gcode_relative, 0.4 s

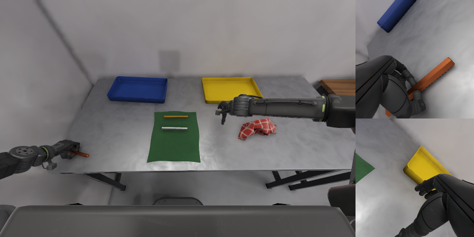R 527 -221 948, 0 0 -100, 100 -3 0, 81, tips 13 -9 104, 18 89 104, 4 88 105, -11 88 103, -23 82 89. L 361 499 861, 0 0 -100, -97 24 0, 4, tips 15 -27 90, 15 -48 92, 6 -38 53, -9 -35 48, -18 -34 43. Base. Head 0 54. Camera 125 0 1479, 58 0 -81, 0 -100 0

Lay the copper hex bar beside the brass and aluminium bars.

T1 G91 G1 X0.3 Y0.5 Z-0.1 A0.0 B0.0 C0.0 S45.9
T1 M100 (thumb) 0.1 16.8 0.2
T1 M100 (index) 0.0 -17.0 0.2
T1 M100 (middle) 0.0 -16.1 -0.3
T1 M100 (ring) 0.3 -15.2 0.4
T1 M100 (little) -0.7 -6.1 0.2
T2 G91 G1 X0.5 Y-2.0 Z29.0 A-0.2 B-0.1 C-0.1 S0.0
